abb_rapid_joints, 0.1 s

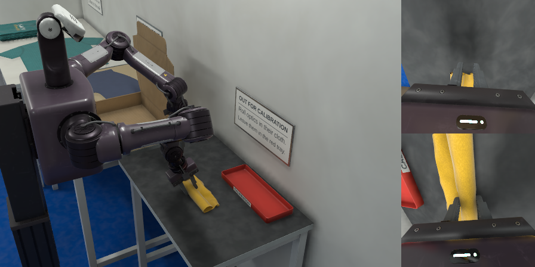R joints 92 7 -123 98 -55 -22 87, 462 -2 23, 35 2 -94, -94 -4 -35, 33. L joints 102 34 -124 96 -63 7 63, 492 180 82, 0 0 -100, 100 4 0, 21. Torso joints 730. Base. Camera -68 -1209 1049, 37 78 -51, 90 -43 0
T_ROB_R: MoveAbsJ [92.5,7.3,-123.4,97.7,-55.5,-22.3,86.6], vmax, fine, tool0;
T_ROB_R: g_MoveTo 33.2;
T_ROB_L: MoveAbsJ [102.4,33.7,-123.6,96.1,-62.6,7.4,63.3], vmax, fine, tool0;
T_ROB_L: g_MoveTo 20.7;
Set_torso [729.5];
Set_base [0.0,0.0,0.0];

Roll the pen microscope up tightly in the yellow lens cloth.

T_ROB_R: MoveAbsJ [92.2,7.3,-123.5,97.4,-55.2,-22.0,86.2], vmax, fine, tool0;
T_ROB_R: g_MoveTo 38.6;
T_ROB_L: MoveAbsJ [102.5,33.7,-123.6,96.1,-62.6,7.4,63.3], vmax, fine, tool0;
Set_base [-0.1,0.0,0.0];
